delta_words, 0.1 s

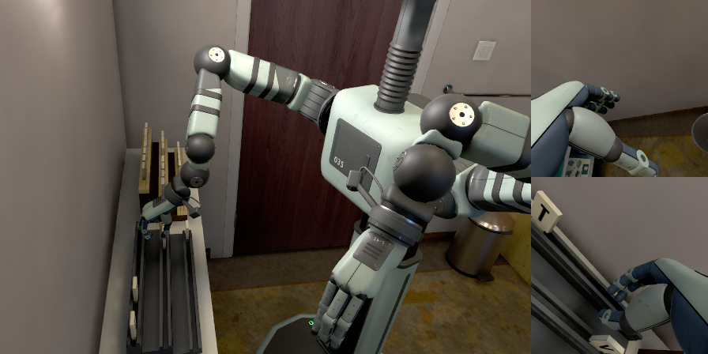R -207 733 802, 0 100 0, -98 0 -19, 20, tips 12 23 105, 20 55 106, 5 56 105, -8 34 55. L 142 429 356, 0 100 0, 67 0 74, 81, tips 13 10 103, 18 -89 104, 3 -89 105, -11 -90 102. Base. Camera 862, 5 55 83, 100 -10 0

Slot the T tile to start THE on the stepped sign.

R left 8 up 4 near 56 tipaway 0 close 1t500500500i500500500m500500500r500500500 L right 0 B500500500
